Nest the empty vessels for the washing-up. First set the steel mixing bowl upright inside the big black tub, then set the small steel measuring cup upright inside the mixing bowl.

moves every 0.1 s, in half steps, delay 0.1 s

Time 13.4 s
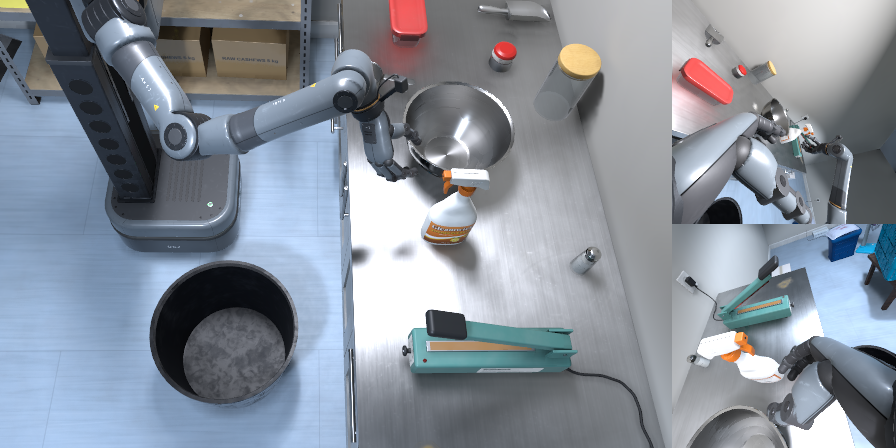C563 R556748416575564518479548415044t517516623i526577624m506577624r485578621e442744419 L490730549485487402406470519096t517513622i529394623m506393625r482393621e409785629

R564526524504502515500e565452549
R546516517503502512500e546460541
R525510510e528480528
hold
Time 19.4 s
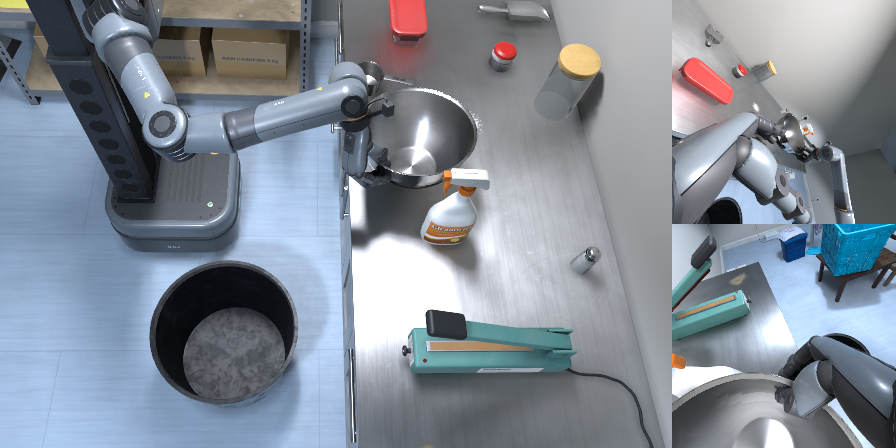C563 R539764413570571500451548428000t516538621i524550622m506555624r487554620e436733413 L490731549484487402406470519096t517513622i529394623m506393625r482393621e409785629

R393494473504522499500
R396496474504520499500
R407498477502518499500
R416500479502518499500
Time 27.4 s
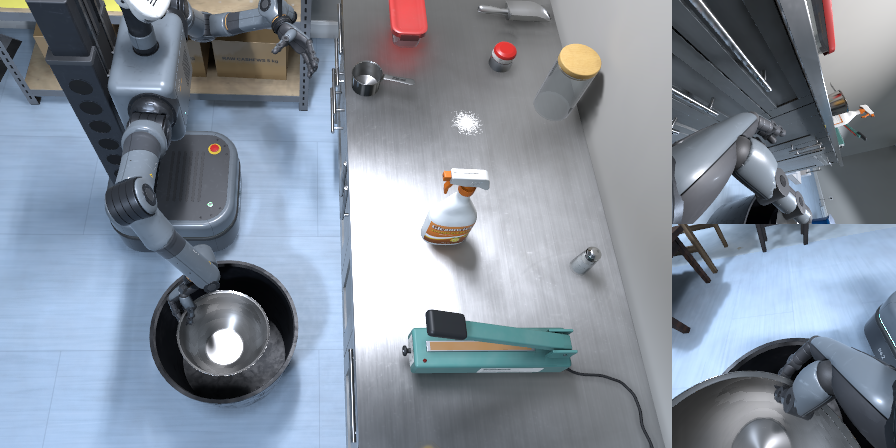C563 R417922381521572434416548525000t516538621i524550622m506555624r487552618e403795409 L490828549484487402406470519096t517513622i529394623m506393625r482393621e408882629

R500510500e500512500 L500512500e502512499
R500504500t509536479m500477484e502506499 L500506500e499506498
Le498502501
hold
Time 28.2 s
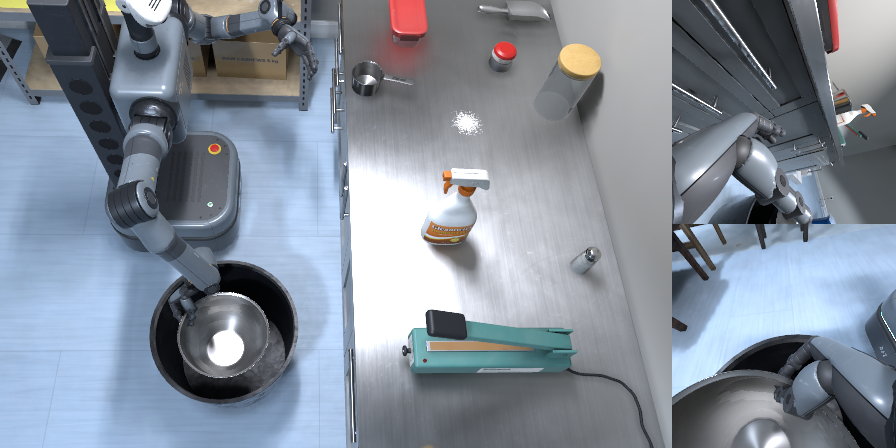C563 R417927381522572434417549526000t517538621i524550622m506554624r487551618e403799409 L490830549484487402406470519096t517513622i529394623m506393625r482393621e409885629

R502576514504500493500
R502588516506500492500
R502594514508500492500t508537479i499487494r500498499
R501598512506498492500
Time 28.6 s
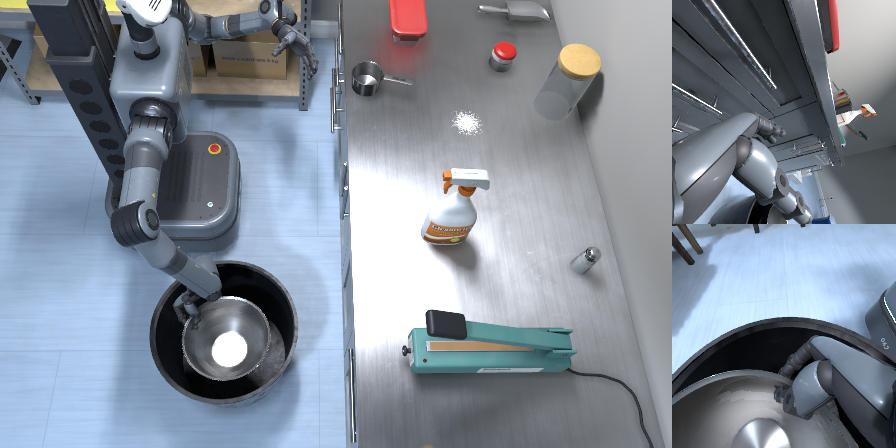C563 R418945384525574438419551528000t517538621i524551622m506554624r487551618e402814404 L490830549484487402406470519096t517513622i529394623m506393625r482393621e409885629

R501598512504498493500
R501598512504500493500
R500596508502500493500
R500596506501500496500
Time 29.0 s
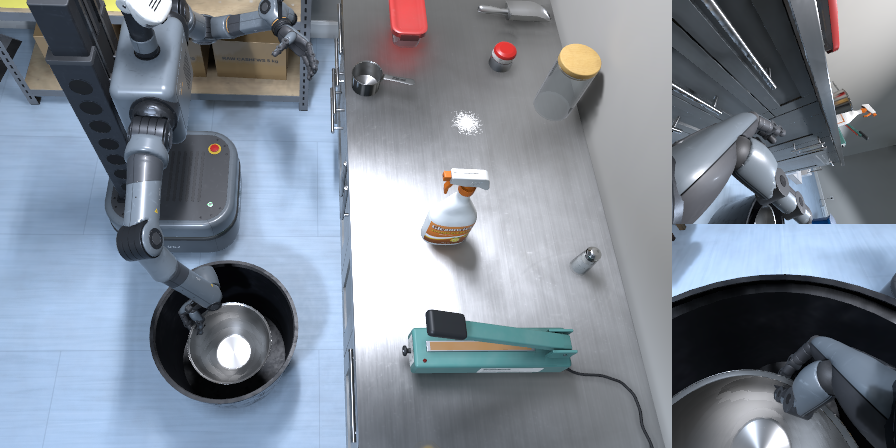C563 R418967386528576441420553530000t517538621i524551623m506554624r487551618e400835403 L490830549484487402406470519096t517513622i529394623m506393625r482393621e409885629

R499598504501500496500
R499598502
R498596501
R498586501499500498500
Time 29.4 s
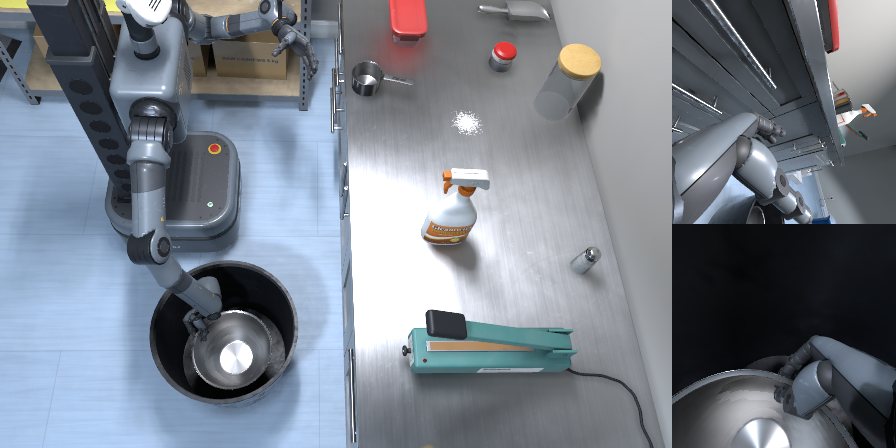C563 R418989387529576442421553530000t517538621i524551623m506554624r487551618e400856409 L490830549484487402406470519096t517513622i529394623m506393625r482393621e409885629

R500574500
R500556500t507536479i499486493m500476483
R500540500
R502530499
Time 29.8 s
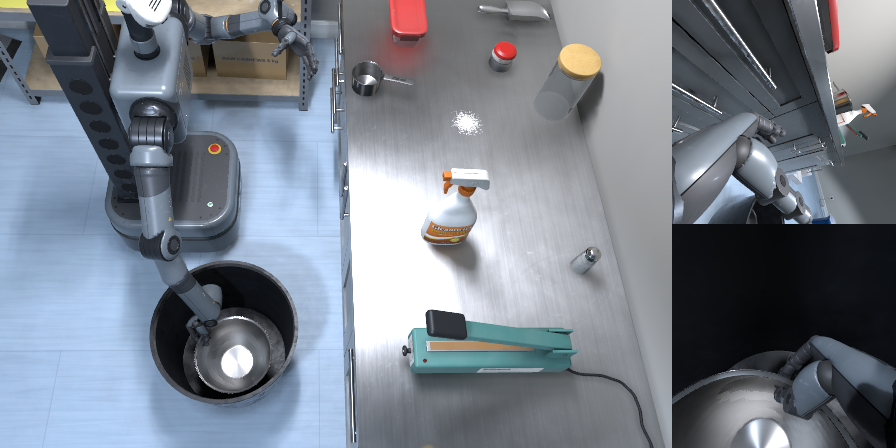C563 R418999387529576442421553531000t517538621i524551622m506554624r487551618e402873420 L490830549484487402406470519096t517513622i529394623m506393625r482393621e409885629

R500524500
R499512498
hold
hold
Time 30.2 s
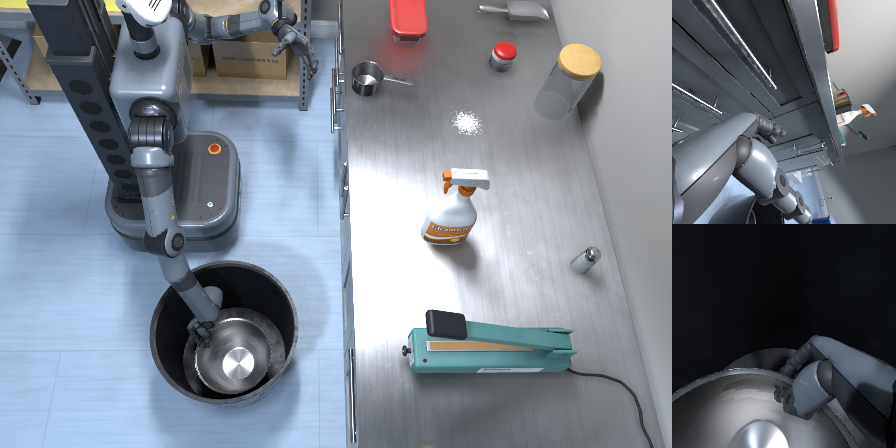C563 R418999387529576442421554530000t517538621i524551622m506554623r487551618e403879425 L490830549484487402406470519096t517513622i529394623m506393625r482393621e409885629

hold
R500502500501500502500t505528487i499489495m500482489r500499500
Rt502510497i500496499m500494497r500499500
Rt500499500i500501500m500501500r500501500
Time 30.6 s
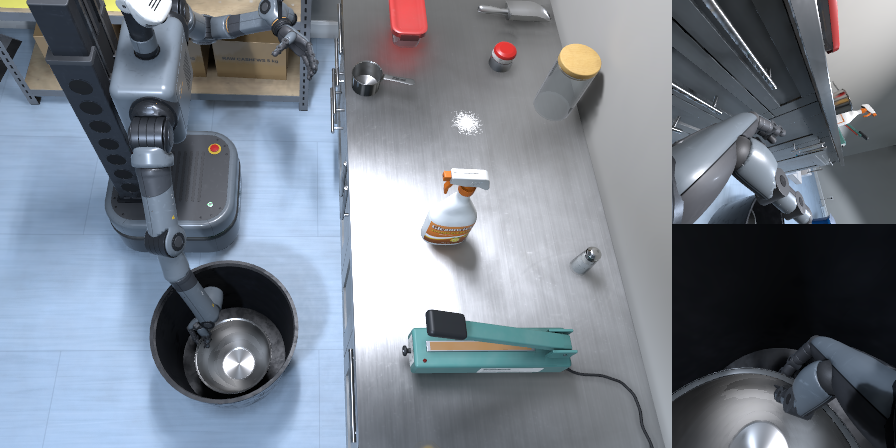C563 R418999387529576442421553530000t517538621i524551623m506553623r487551618e404879425 L490830549484487402406470519096t517513622i529394623m506393625r482393621e409885629

Rt500499500m500502500r500502500
Rt500499499i500502499m500503500r500503500
Rt500499499i500502500m500503500r500503500
Rt500495500i501508501m500508501r499507501
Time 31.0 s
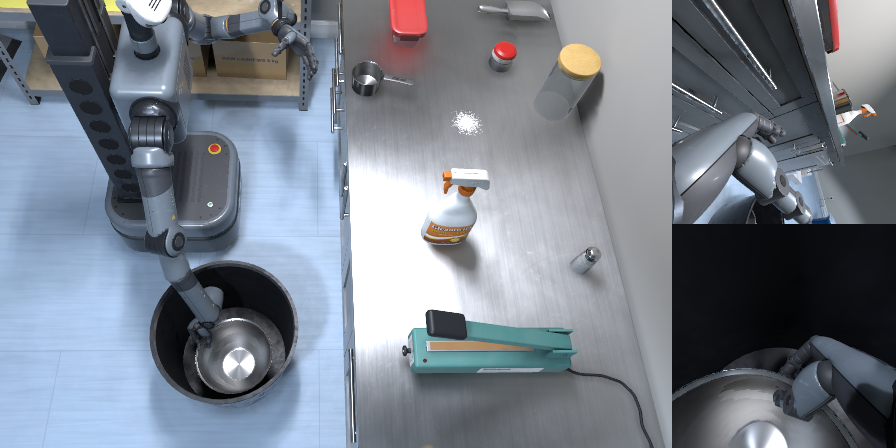C563 R418999387529576442421553530003t516534622i524553622m506556623r487553618e404879425 L490830549484487402406470519096t517513622i529394623m506393625r482393621e409885629

Rt500488501i501514502m500513501r499512502
Rt501481502i502519502m500516501r498519503
Rt501482501m500512500r499514502
Rt500493501m500507500r499510501
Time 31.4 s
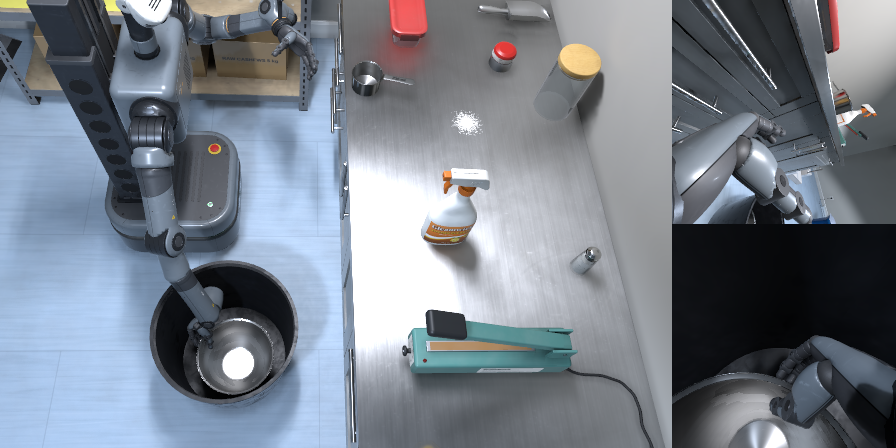C563 R418999387529576442421553530033t517520623i526569625m506570624r486568620e404879425 L490830549484487402406470519096t517513622i529394623m506393625r482393621e409885629

Rt500501500i500503500
R500496500t500504500
R500480500t500503500i500501500r500501500
R498464501r500501500
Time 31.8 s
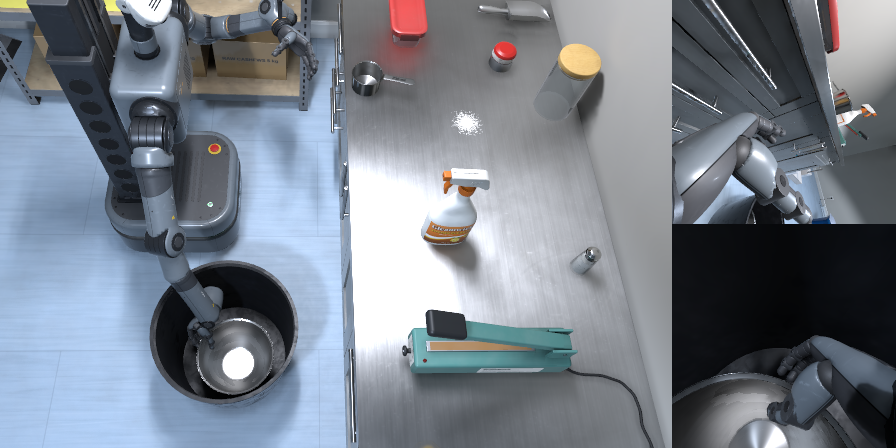C563 R418999387529576442421553530041t517517623i526574625m506575624r485574621e404879425 L490830549484487402406470519096t517513622i529394623m506393625r482393621e409885629

R496450501
R494440502
R498430499
R501422498
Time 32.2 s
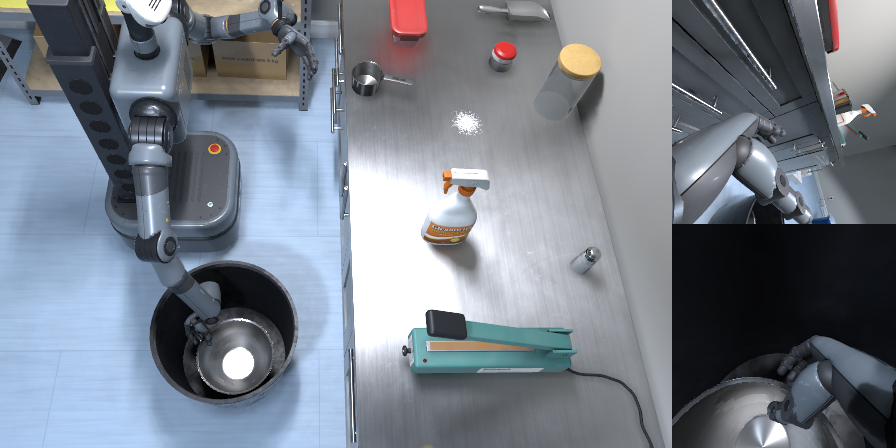C563 R417996387529576442421553530040t517518623i526575625m506575624r485575621e401868415 L490830549484487402406470519096t517513622i529394623m506393625r482393621e409885629

R504422499
R506428498
R506444498
R504462499
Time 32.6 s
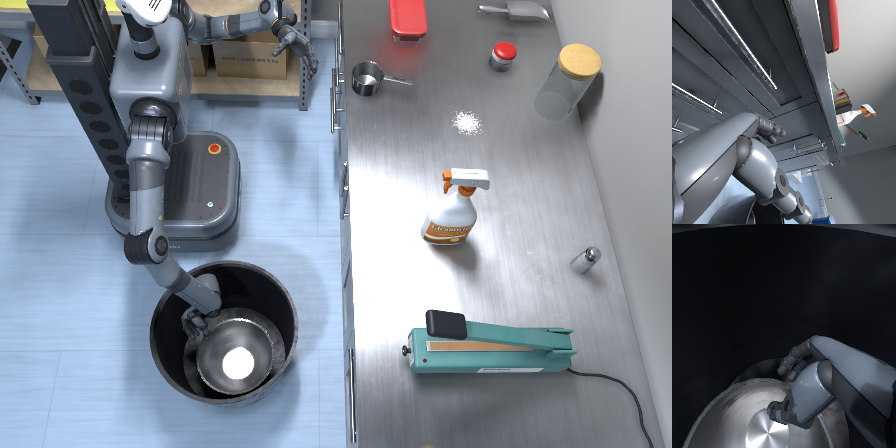C563 R418980387529576442421553530040t517518623i526575625m506575624r485575621e399851407 L490830549484487402406470519096t517513622i529394623m506393625r482393621e409885629

R502482499
hold
hold
hold
R500496500 L500496500
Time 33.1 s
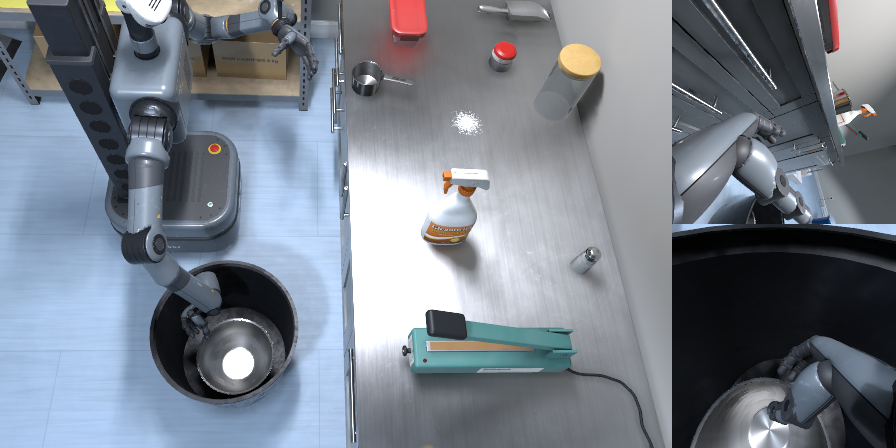C563 R418977387528576442421553531040t517518623i526575625m506575624r485575621e399847406 L490830549484487402406470519096t517513622i529394623m506393625r482393621e409885629

R500486500e502486499 L500488500e500488500
R500476500e502474501 L500476500e498476499
R501468498e502468501 L500468500e498466499
R500462500e500462500 L500462500e500462500
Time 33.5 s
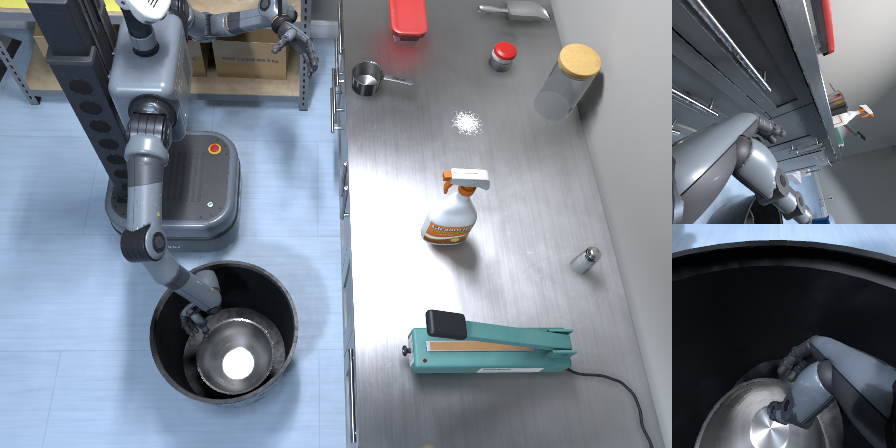C563 R418973387528576442421553531040t517518623i526575625m506575624r485575621e400843406 L490826549484487402406470519096t517513622i529394623m506393625r482393621e409882629

R500452500e499452498 L500454500e505458503
R500450500e499452498 L498450501e505456503
R500454500e500454500 L500454500e502456501
R500458500e500456500 L500456500e502458499
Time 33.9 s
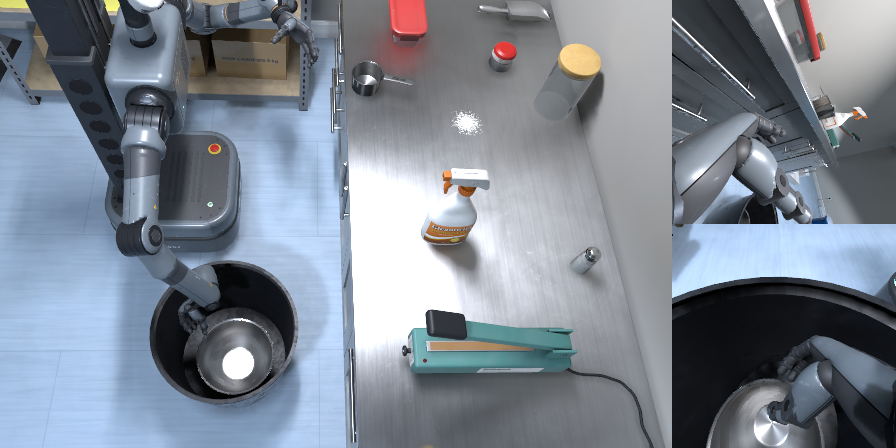C563 R418962387528576442421553531040t517518623i526575625m506575624r485575621e400834405 L489816549484487402406470519096t517513622i529394623m506393625r482393621e410873630

R500458500e500458500 L500458500e500458500
R500458500e500458500 L500458500e500458500
R500460500e500460500 L500460500e498460499
R500460500e500460500 L500460500e498460499
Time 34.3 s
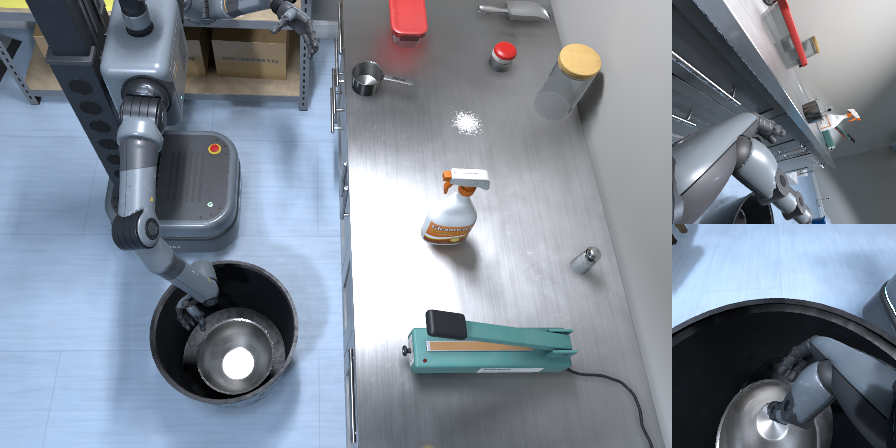C563 R418953387528576442421553531040t517518623i526575625m506575624r485575621e400824405 L490807549484487402406470519096t517513622i529394623m506393625r482393621e410864630

R500458500e500458500 L500458500e500458500
R500456500e500456500 L500456500e501458502
R500460500e500460500 L500460500e500458500
R500460500e500460500 L500458500e500460500
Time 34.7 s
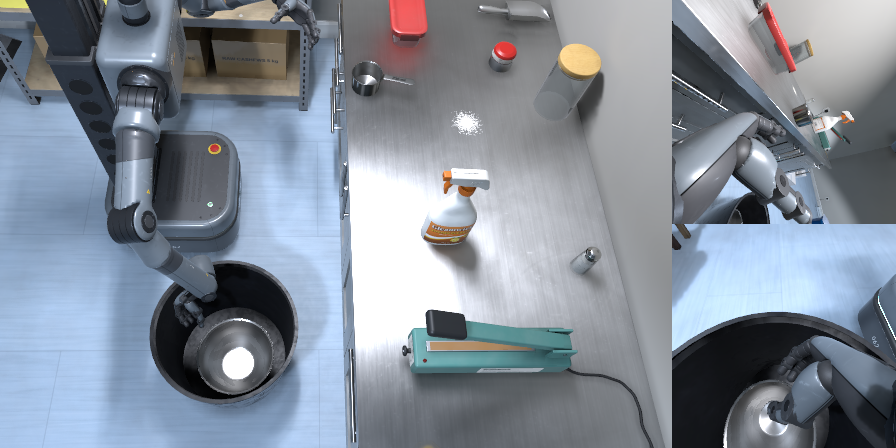C563 R418944387528576442421553531040t517518623i526575625m506575624r485575621e400815405 L490798549484487402406470519096t517513622i529394623m506393625r482393621e410854630

R500460500e500460500 L500460500e498460499
R500460500e500460500 L500460500e498460499
R500460500e500460500 L500460500e498460501
R500460500e500460500 L500460500e500460500
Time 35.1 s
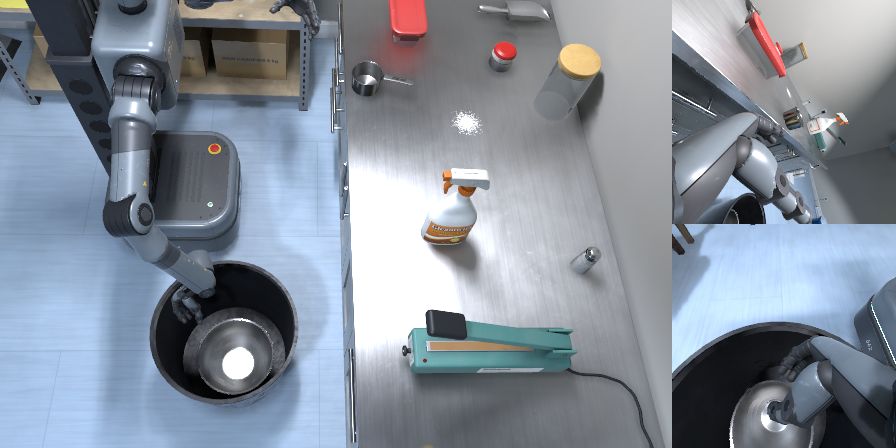C563 R418935387528576442421553531040t517518623i526575625m506575624r485575621e400806405 L490789549484487402406470519096t517513622i529394623m506393625r482393621e410845630

R500458500e500458500 L500458500e500460500
R500456500e500456500 L501458502e500458500
R500458500e500458500 L499460502e498458501
R500460500e500460500 L498460501e498460501
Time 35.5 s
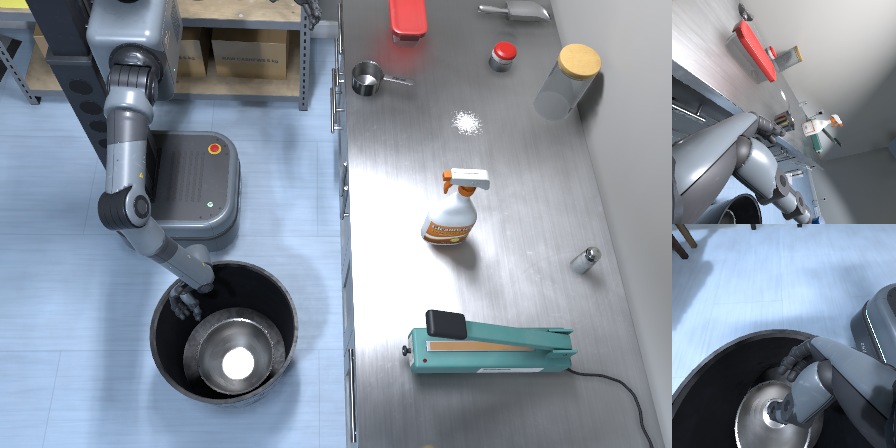C563 R418925387528576442421553531040t517518623i526575625m506575624r485575621e400796405 L490779549484487402406470519096t517513622i529394623m506393625r482393621e410836630

R500462500e500462500 L500460500e500460500
R500462500e500462500 L500462500e499460498
R501468502e501468502 L500468500e495462497
R500478500e501476504 L500476500e493470496
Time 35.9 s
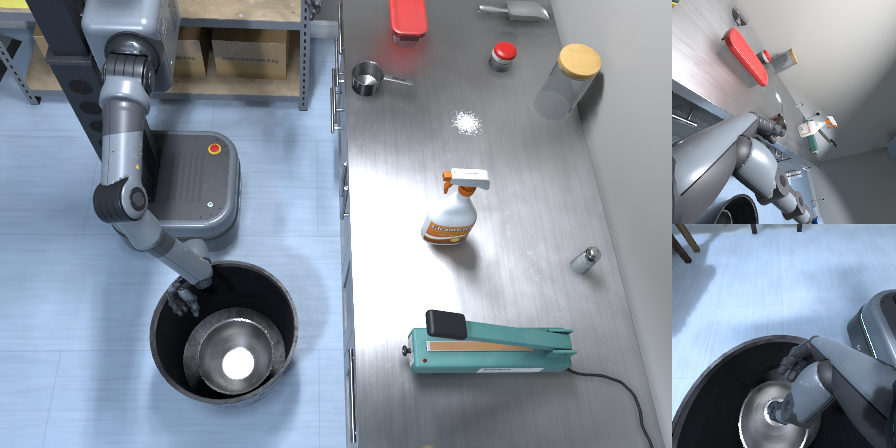C563 R418917387528576442421553531040t517518623i526575625m506575624r485575621e400788405 L489771549484487402406470519096t517513622i529394623m506393625r482393621e410827630

R500486500e501486502 L500486500e495482497
hold
R500498500
hold
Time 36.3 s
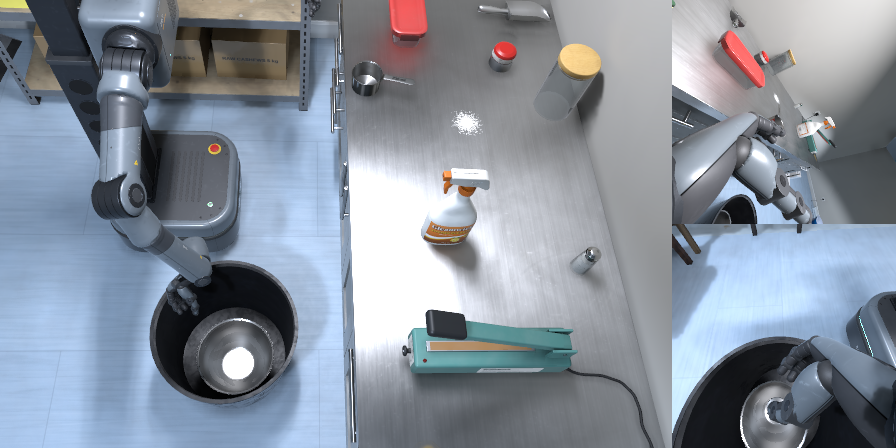C563 R418915387528576442421553531040t517518623i526575625m506575624r485575621e400785406 L490769549484487402406470519096t517513622i529394623m506393625r482393621e408823629

hold
hold
R515484508500494500500t500496500i500504500m500505500r500504500
R530468519501486502500t500491500i501510500m500510500r499510500
R547452527499478504500t500485500i501515500m500515500r499515500
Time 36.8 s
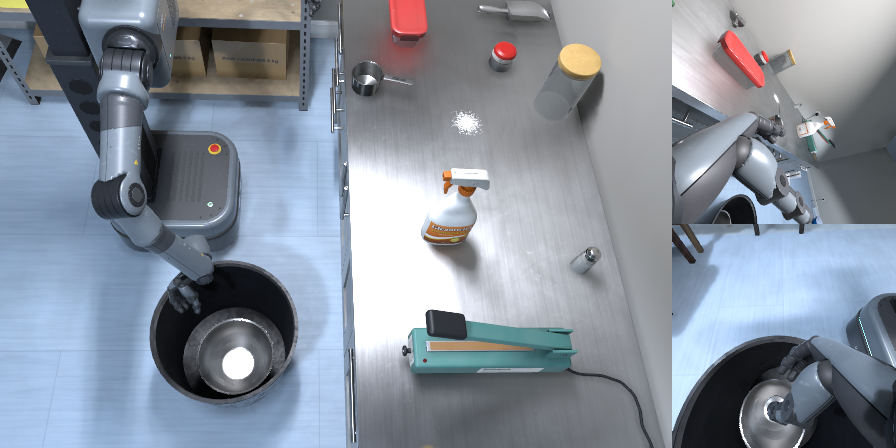C563 R420912388530576443420553528044t517517623i526577625m506577624r485577621e400784405 L489768549484487402406470519096t517513622i529394623m506393625r482393621e408823629

R557440534499474504500t500483500i502517500m500517500r498517500
R567432540499472504500t500482500i502518500m500518500r498517500
R567430542500470506500t500483499i501513500m500517500r499516500
R569428541498468507500i501509499m500511500
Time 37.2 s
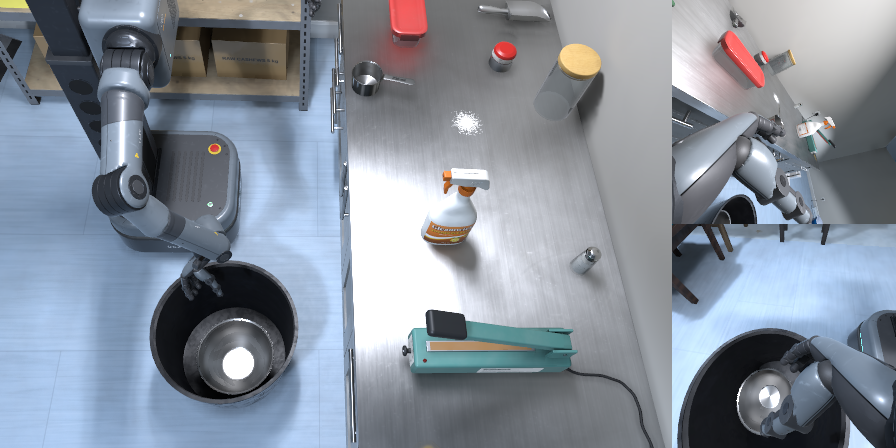C563 R433899396538578450414550511086t517496624i528599625m506598625r483598621e403775404 L489768549484487402406470519096t517513622i529394623m506393625r482393621e408823629

R571428541498468507500i500504499
R572428543500468506500
R570430543500468506500
R571428541499468504500
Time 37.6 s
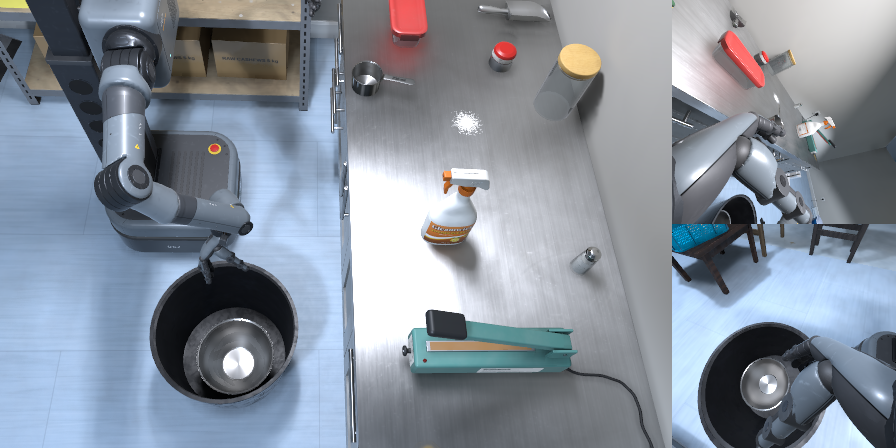C563 R449883406546579460412545489096t517488622i529605624m506606625r482606621e407767404 L490768549484487402406470519096t517513622i529394623m506393625r482393621e408823629

R571428541499468504500
R569426541499468504500
R566426544500468506500
R563424543498468507500
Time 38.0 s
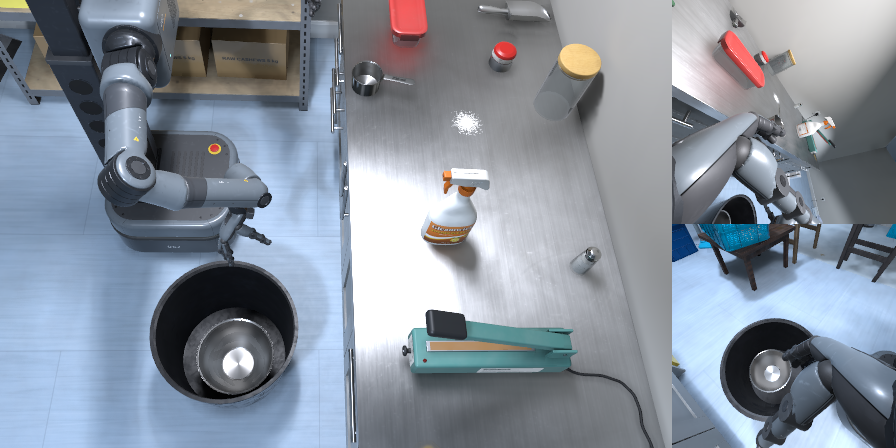C563 R464867416551581471415542467096t517488622i529605624m506606625r482606621e410762404 L490768549484487402406470519096t517513622i529394623m506393625r482393621e408823629

R561422544497468505500
R558420545497468505500
R554418546499468504500
R552416546497466503500
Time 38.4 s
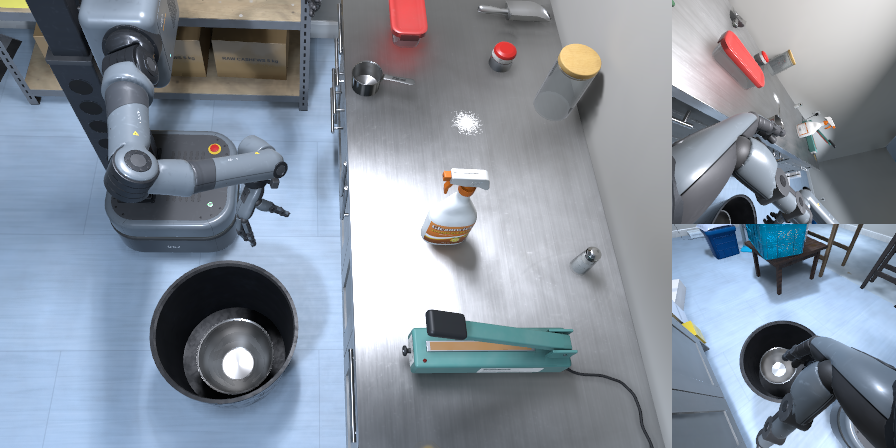C563 R477850426553583483424537446096t517488622i529605624m506606625r482606621e413758405 L490768549484487402406470519096t517513622i529394623m506393625r482393621e408823629

R548414547497466503500
R545412546497468505500
R541412545497468505500
R538410548497466503500
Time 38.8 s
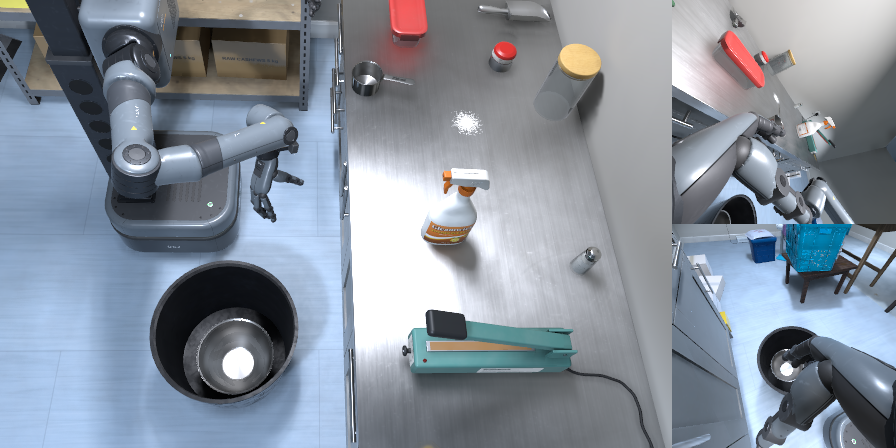C563 R488830436553585495439533428096t517488622i529605624m506606625r482606621e416755406 L490768549484487402406470519096t517513622i529394623m506393625r482393621e408823629

R534408549497466503500
R529408548495468503500
R527408547494468502500
R523406548496468501500
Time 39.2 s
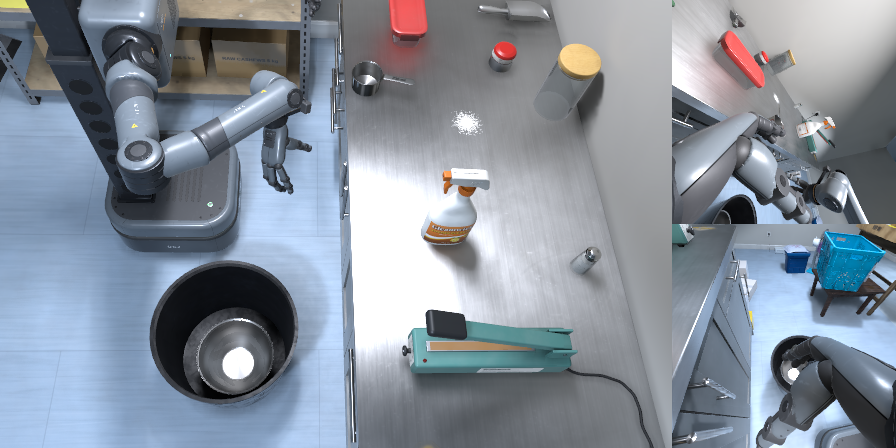C563 R495810447550586505459529413096t517488622i529605624m506606625r482606621e420753407 L489768549484487402406470519096t517513622i529394623m506393625r482393621e408823629

R521404548496468501500
R521404548494468502500
R522406550495466503500e540486516
R527412555495466503500e543470522
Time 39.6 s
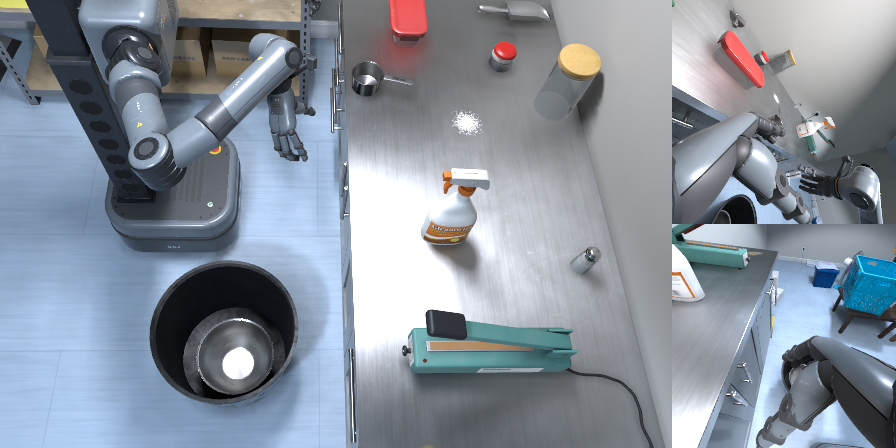C563 R499789458546587514481525405096t517488622i529605624m506606625r482606621e426752409 L489768549484487402406470519096t517513622i529394623m506393625r482393621e408823629

R535418559494464502500e545460527
R544432565494464500500e548460533
R554446570496464499500e552462538
R563464574496464499500e555472543
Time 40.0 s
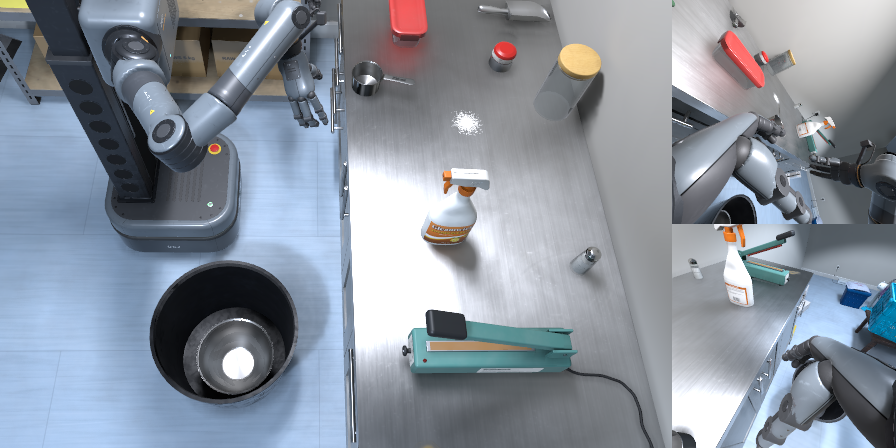C563 R508773472540589521508520402096t517488622i529605624m506606625r482606621e437745415 L489768549484487402406470519096t517513622i529394623m506393625r482393621e409823629

R571482578495464497500e561488548
R573496580495464497500
R575506577495466497500
R571508570495470497500
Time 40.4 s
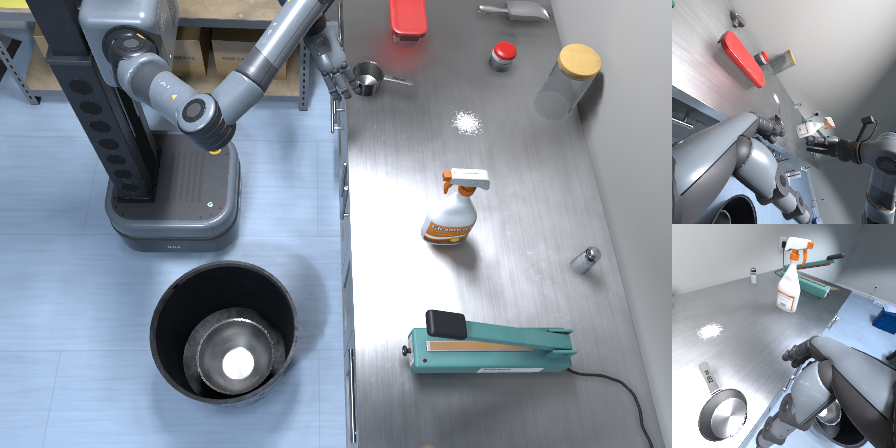C563 R523769489533590528534516407096t517488622i529605624m506606625r482606621e450741426 L490768549484487402406470519096t517513622i529394623m506393625r482393621e409823629

R562508562497474497500
R548506547499480496500
R533506530499488498500
R516504514499494498500
